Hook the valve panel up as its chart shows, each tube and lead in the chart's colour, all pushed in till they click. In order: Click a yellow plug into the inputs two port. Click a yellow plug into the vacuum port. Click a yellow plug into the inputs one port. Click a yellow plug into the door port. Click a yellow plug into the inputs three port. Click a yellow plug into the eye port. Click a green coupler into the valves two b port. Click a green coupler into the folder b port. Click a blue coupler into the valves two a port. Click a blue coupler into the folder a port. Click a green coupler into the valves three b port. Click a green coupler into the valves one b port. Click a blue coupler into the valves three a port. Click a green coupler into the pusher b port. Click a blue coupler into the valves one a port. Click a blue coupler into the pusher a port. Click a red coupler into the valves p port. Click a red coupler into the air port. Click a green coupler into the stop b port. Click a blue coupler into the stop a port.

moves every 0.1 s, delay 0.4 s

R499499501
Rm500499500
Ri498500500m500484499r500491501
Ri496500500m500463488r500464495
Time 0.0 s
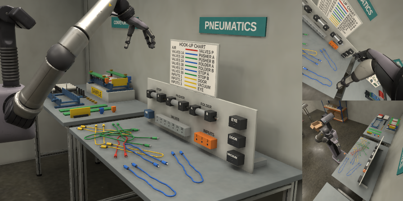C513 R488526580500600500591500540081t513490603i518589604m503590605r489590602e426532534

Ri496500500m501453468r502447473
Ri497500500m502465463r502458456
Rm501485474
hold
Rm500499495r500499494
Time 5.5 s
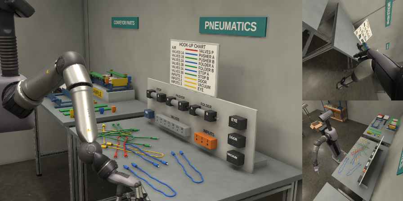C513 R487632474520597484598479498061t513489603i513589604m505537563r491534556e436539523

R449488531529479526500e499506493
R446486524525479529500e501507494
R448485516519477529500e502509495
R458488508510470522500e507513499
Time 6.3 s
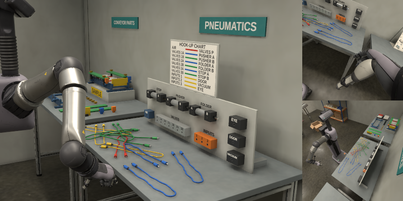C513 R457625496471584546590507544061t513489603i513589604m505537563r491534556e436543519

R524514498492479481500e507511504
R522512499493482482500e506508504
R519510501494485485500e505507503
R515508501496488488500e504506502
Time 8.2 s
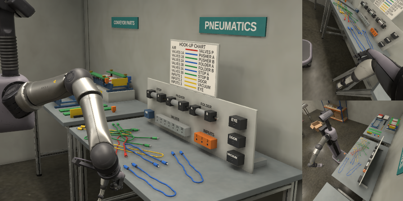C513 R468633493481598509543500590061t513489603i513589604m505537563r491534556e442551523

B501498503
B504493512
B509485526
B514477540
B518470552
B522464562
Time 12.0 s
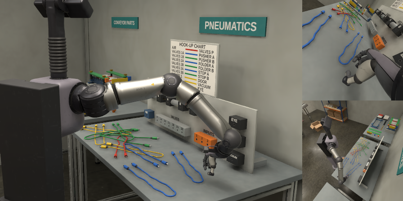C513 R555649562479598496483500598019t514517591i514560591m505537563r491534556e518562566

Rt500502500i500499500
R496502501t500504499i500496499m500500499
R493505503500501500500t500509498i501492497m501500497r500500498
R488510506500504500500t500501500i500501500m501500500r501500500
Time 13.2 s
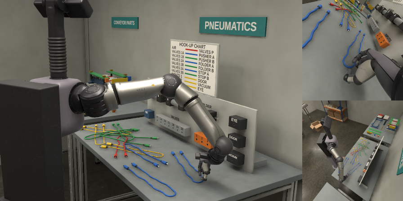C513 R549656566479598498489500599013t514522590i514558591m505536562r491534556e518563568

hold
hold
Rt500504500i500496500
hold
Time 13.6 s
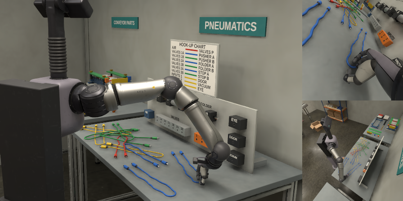C513 R549660566479598498490500600013t514521590i514558591m505536562r491534556e518564567

Rt501504500i501495500
Ri501495500
Rt500502500i500495500
Rt500502500i500495500
Rt500502500i500495500
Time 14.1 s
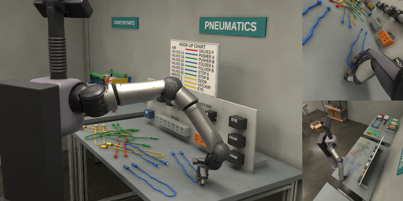C513 R549660566479598498490500600009t514525590i515554591m505536562r491534556e519564567

Rt500502500i501495500
Rt500503500i501495500
Rt500504500i501495499
Rt500504500i501495499
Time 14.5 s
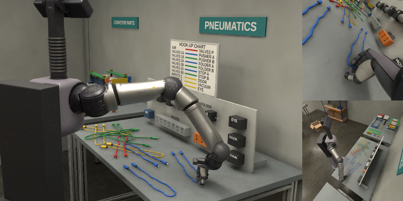C513 R549660566479598498490500600003t515527590i515549592m505536562r491534556e518564567

Rt500504500i500496499
Rt500504500i500496499
Rt500504500
Rt500505500
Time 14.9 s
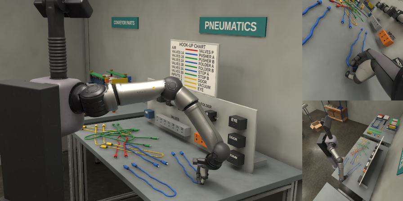C513 R549660566479598498490500600000t515531590i516543591m505536562r491534556e519564567

R499500501
Rt500503499
Rt501510494i502491493m500500499r500500499
Rt503518487i504483486m500500497r500500497
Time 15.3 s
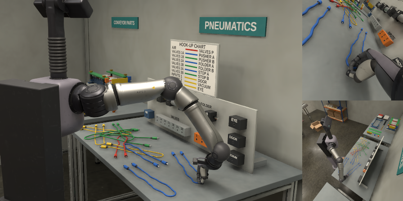C513 R549660566479598498490500600000t514534592i516541592m505536562r491534556e518564567

Rt505524480i506479478
Rm500500497
R499497501t505523481m500500497r500500498
R498492500r500500498
R497484497m500500497r500500498
R495477492r500500498
R494471487m500500498r500501498
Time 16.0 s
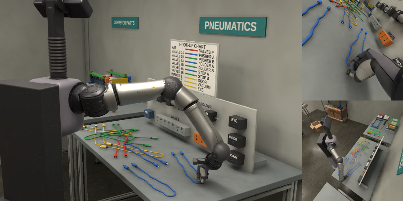C513 R549660566479598498490500600000t514535591i516541592m505537559r491534553e518564567

R492467483500499500500m500500498r500501498
R492465482t502511493i502491493m500501499
R491465481m500501501r500501500
R491466481500499500500t502512491i502490491m500500502
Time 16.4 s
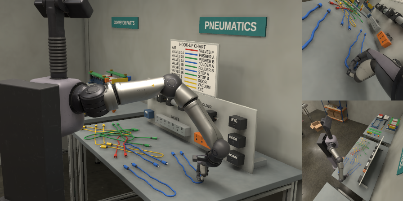C513 R548654564479598498490500600000t514535591i516541592m505537555r491534550e517559568

R491468482t503513491i503489491m500501498r500501498
R493473486t502512491i503490491m500500498
R495480490t502509493i503492493m500500498
R497489494t501504496i502497496m500500498r500501498
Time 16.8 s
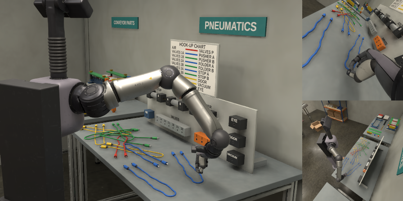C513 R546643558480598498489500599000t514535591i516541591m505537555r491535549e515551568

Rt500499499i501501500
R498498499i500501500m500501500r500500501
Rm500500503r500499503
Rm500499504r500499503
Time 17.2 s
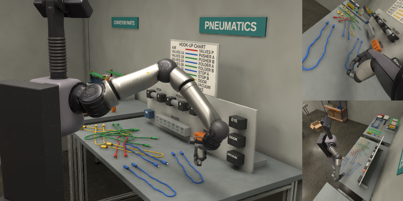C513 R544635553480598498489500599000t514535590i516542591m505538553r491536547e514547568

Rt502509494i502492494m500499504r500499503
Rt504517488i504485487m500499502 B505497500
Rt504519485i505484485m500500498r500501499 B510494500
Rt503515490i504487490r500501498 B511494500
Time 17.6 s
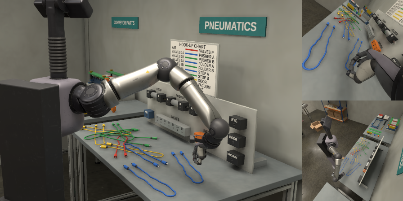C513 R543634553480598498489500599000t514533589i517543591m505538554r491536548e513547568

Rt502510493i503491494
Rt501505496i502495497m500500498r500501498
Rt500500499i501500500m500500498
Rt500498500i500502501m500501498
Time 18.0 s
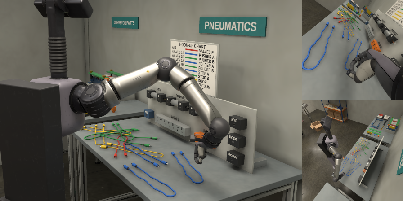C513 R545634554480598498489500599000t514534589i516543590m505537555r491536549e516547570

Rm500500501r500499501
Rt500501500i499499500m500500503r500498503
R500500501t502512494i502490493m500499504
Rt504519486i504483485m500500502
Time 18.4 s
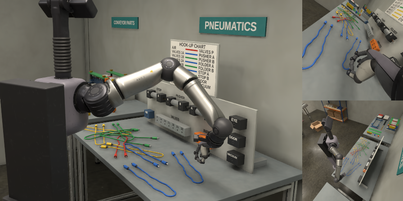C513 R546634554480598498489500599000t514534588i519542589m505537552r491537547e517547570

Rt504520485i505483484m500501499r500501499
Rt504516489i505486488m500500498r500501498
Rt503512492i504489492m500500498
Rt502506496i502494496m500500498r500501498
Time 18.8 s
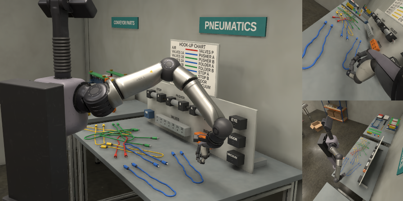C513 R547634555479598498489500599000t514534588i516543590m505537555r491535549e517547570

Rt501501499i501499499m500500498r500501498
R495494501500499500500t501497501i501502501m500501498
R489488503500498500500t500498501i501502501m500500501r500499501
R479476506500496500500m500500503r500499503
R470465508500494500500t501506496i501494496m500499504r500498504
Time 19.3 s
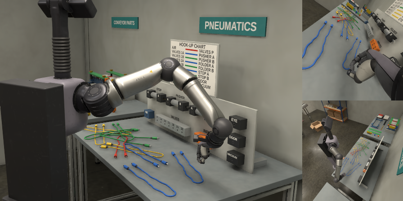C513 R547634555479598498489500599000t514535588i516542590m505537552r491537546e517547570

R462456510500493500500t503515490i503486489
R458451510500492500500t505520484i503482484m500500501r501500500
R456449511500492500500t504517488i502486489m500500498r500501498
R456449511500492501500t504512492i503489492e459465522
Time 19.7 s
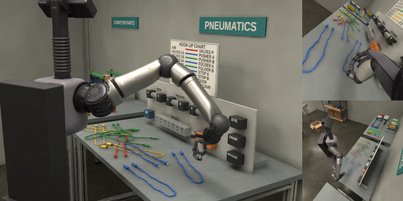C513 R541628556480598497485500599000t514534588i519543590m505537554r491535549e513541574

R456450513500492501500t503508495i503493495m500500498r500501498
R455452515500491501500t502503498i502497498m500500498r500501498
R454457520500490501500t502498501i501502501m500500498
R453464526500489501500t502497501m500501499
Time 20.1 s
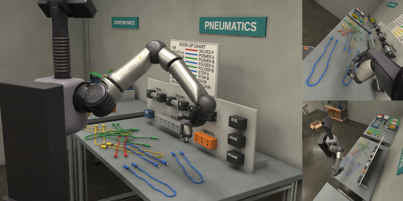C513 R527611559481598495476500597000t513535588i516542590m505537554r491536548e501529583

R456473529500489501500m500500502r500499502
R461483528500489501500t500501499i500499499m500500504r500499503
R477498515500490501500t502512493i502490492r500499503
R495513500500492501500t504520486i504483485
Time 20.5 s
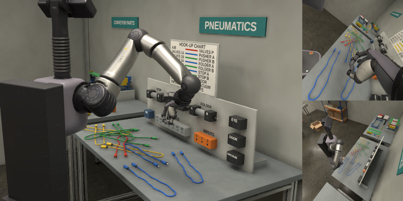C513 R512596566481598493465500594000t514533589i518544590m506537552r492537546e483520592

R513527482500493501500t500496502i499504502m500499504r500499504
R526537471500494500500t500498503i500503503m500499507r500498506
R531542466500495500500
R532544464500496500500t500501501i500500501
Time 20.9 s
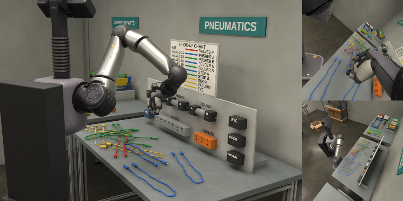C513 R502594572482598490454500589000t514535588i516543589m506537555r492535549e473519597

R531545465500496499500t500500499i500500499
R530545465t502510493i502490493m500500498r500501499
R529546466t503518487i504483486m500500497r500500497
R527547467t504519485i505483485e541534465
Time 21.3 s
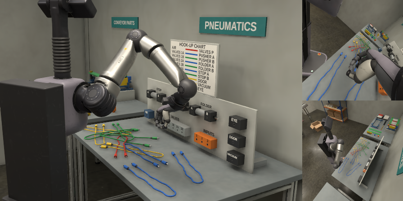C513 R512608561481598490449499586000t514533590i516545592m506536562r492533555e492524590

R526547467t503514490i504487490m500500497r500500498e536536463
R526547468t502510494i503491494r500500498e532538462
R526547468t501505497i502495497m500500497r500500498e528542462
R526547468t501500499i501500499m500500497r500500498e524544461
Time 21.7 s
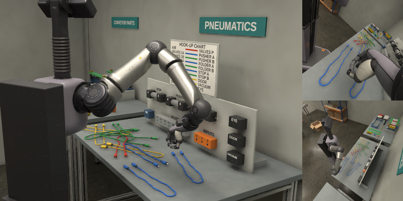C513 R523624549482598489447499585000t514535588i516543590m506536560r492534553e508535579

R525547468t500497501i500503501r500500498e519545460
R524545469i497503501m500500498r500501498e514545459
R520541474m500501499r500501499
R516535481t501506496i501494496m500501501r500501501
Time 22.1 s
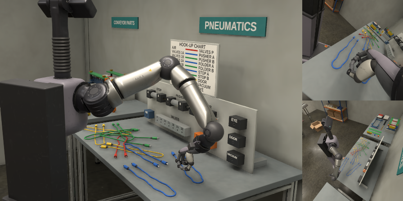C513 R532640538482598489447499585000t515535588i519543590m506536556r492534550e518549566

R509526489t503515490i503485490
R504517495t504520485i504482485m500501500r500501500
R501508499t503516489i502486489m500500498r500501498
Rt503512492i503489492
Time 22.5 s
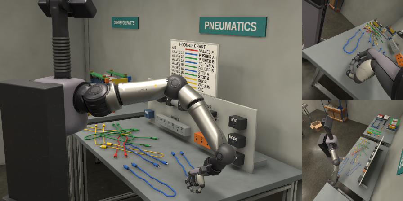C513 R539655529482598489447499585000t515534589i518544590m506537555r492535549e522564553

Rt502507495i502493495m500500498r500501498
Rt501502498i501498498m500500498r500501498
Rt501497501i501502501m500500498
Rt501497501i501503501m500500499
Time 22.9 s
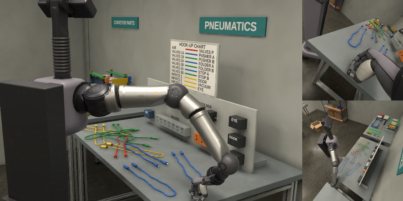C513 R541660527483598489447500585000t514535588i516543590m506537554r492536548e522568550

Rt500492506i499507507m500500501r500499501
Rt499478515i496522515m500499505r500498505
Rt499467515i496534514m500499507
Rt499471509i497532506r500497506
Rt498475502i498533500m499500505r500499505
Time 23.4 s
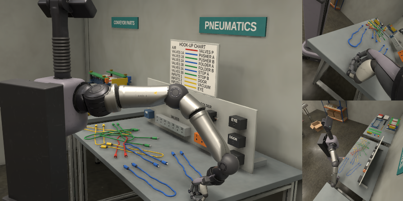C513 R541660527483598489447500585000t514533589i517545591m506537552r492537546e522568550

Rt499489499i499533495m499500504
R499507503499500500500t499497500i499529493
Ri500515494
R498497501t500501500i500503498
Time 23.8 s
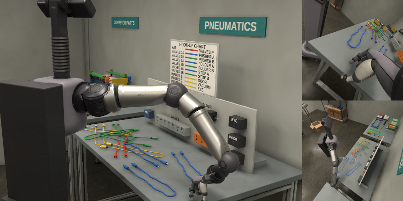C513 R541658527483598490447500585043t513497605i513569607m505536559r492533554e522567550

R498492500t501501500i500497501
R499486500i500495502
R500481501i500494503
R500475501i500494502
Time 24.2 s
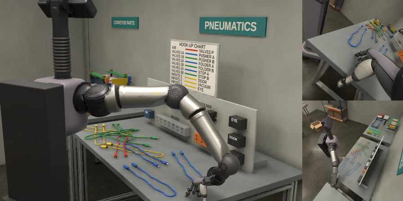C513 R541660527482598489447500585060t512494605i513596601m505536562r492534555e522568550

R499473501
R499474500i500497501
R499478500
R499486500
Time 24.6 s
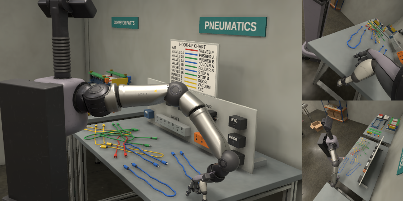C513 R541655527483598489447500585055t513495605i513588604m505536562r492534555e522564552

R499492501
hold
hold
hold
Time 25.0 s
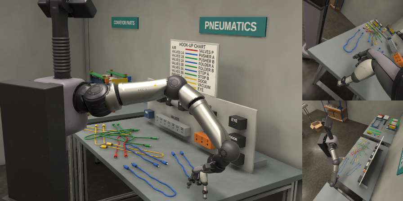C513 R541647527483598489447500585053t513495604i513584605m505536562r492534555e522560555

R499495500t500504499i500496499
R500489502t500509495i500490491e498492499
R502481508500503500500t500512488i500490488e497487504
R506477517500506500500t499511487i500491487
R512479531500510500500t500510491i501491493
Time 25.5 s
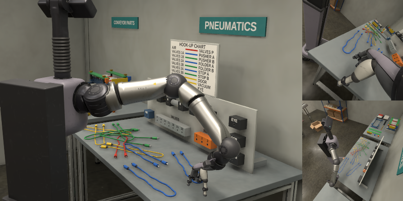C513 R541646527483598489447500585053t513495604i513583606m505536562r492534555e522560556

R517485544500513500500t500510496i501490497
R521492554500515500500t501508499i501496500
R523498558500516500500t500505498i501493498m500500499r500500499
R523505557501516500500t500499500i500497500m501500500r500500501e499501515
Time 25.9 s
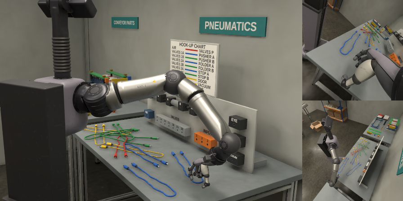C513 R542640530482598489450500587031t513509593i513569593m505536562r492534555e520555559

R521512553501515500500t500499500i500497500r500500501e500505512
R516520542501513500500t501501500m500500501e502511507
R511526530500510500500t500503499i500498499e504516503
R506526517500507499500t501511497i502489496m500500498r500500498
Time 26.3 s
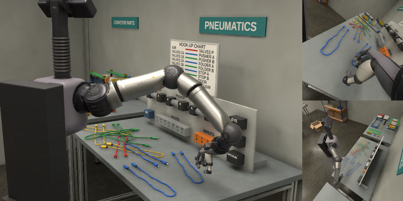C513 R549637548480598492466500594018t513518590i514560591m505536562r492534555e520553566

R502522507t500502500i500500501m500501500r500500499
R500513502t500499501
Ri499506502m500500501r500500501
hold
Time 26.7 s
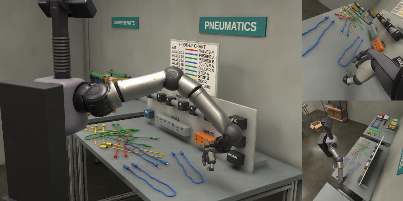C513 R555645562479598496480500598015t514519590i514558591m505536562r492534556e521557568

R499499500500500500500
hold
hold
R495502501
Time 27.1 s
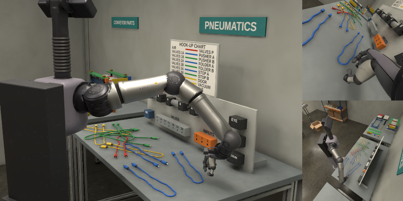C513 R556649563480598496482500598015t514520590i514558592m505537562r492534555e521560567

R491506503
R485512505
R482516506
R483518505
R487518504
R492514502
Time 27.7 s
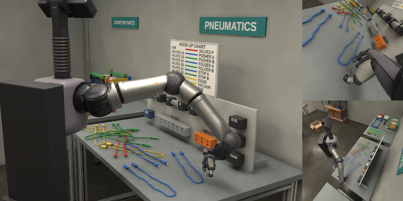C513 R554651564480598496482500598015t514520590i514559592m505536562r492534556e521559568

R496510501
hold
hold
hold
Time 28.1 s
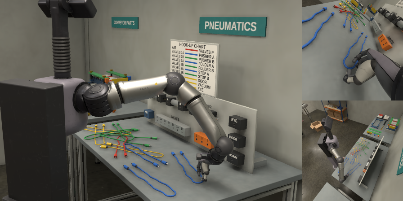C513 R549657565480598496482500598015t514520590i514559592m505536562r492534556e521561569

hold
R499500500
R499502500
R499504500
R499504500
R499504500
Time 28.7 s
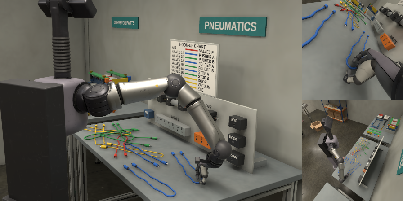C513 R549659565480598496482500598015t514520590i514559592m505536562r492534556e521562569

R499503501
R499504501
R499504501
R499504500
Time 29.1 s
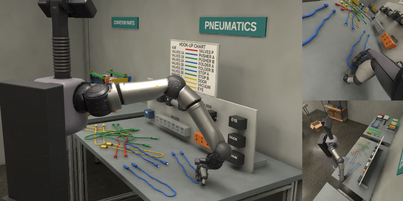C513 R549660565480598496482500598015t514520590i514559592m505536562r492534556e522564568

R499499500
hold
hold
hold
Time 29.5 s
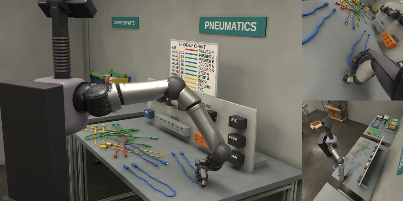C513 R549661565480598496482500598015t514520590i514559591m505536562r492534556e522565568

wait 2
R499500500t500503500i500497500
R499500500500501501500t501505500i501495500
hold
Ri500495500
Ri500495500
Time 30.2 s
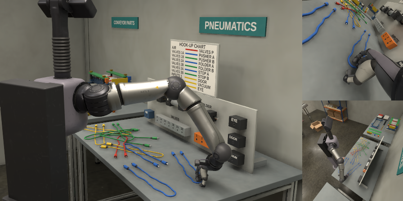C513 R549661565480598496482500598015t514520590i514559591m505536562r492534556e522564568

R499500501t500502500
Rt500502500i501495500
Rt500503500i501495500
Rt500503500i501495500
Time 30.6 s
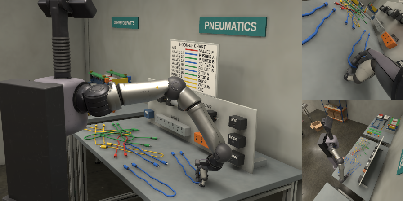C513 R549661565479598496483500599008t515525590i515553591m505536562r492534556e522565568

Ri500495500
Rt499503501i500495500
Rt499504500i500495499
Ri501495499
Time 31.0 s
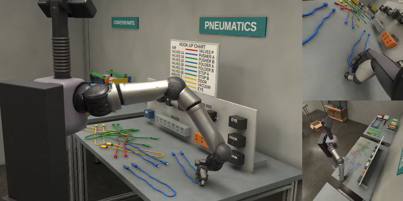C513 R549662565479598497483500599002t515527590i516547592m505536562r492534556e522565568

Rt500501499i500499499
Rt501511494i502489492m500500499r500500499
Rt502520488i504482485m500500497r500500497
Rt504525483i506478480
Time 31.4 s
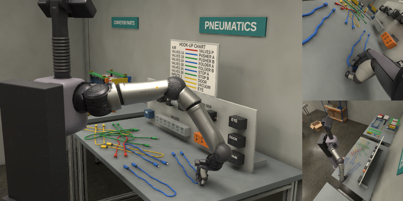C513 R549661565479598497483500599000t515529591i516544592m505536562r492534556e522565568

Rm500500497
Rm500500497r500500498
Rr500500498
Rm500500497r500500498
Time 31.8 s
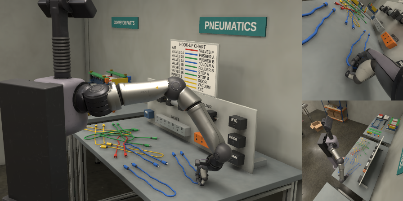C513 R549661565479598496483500599000t515530590i516543592m505536560r492534553e522565568

R499499500r500500498
R499496500t504524482m500500498r500500498
R498492499i506478480m500500498r500501498
R498489499t504525482r500501498
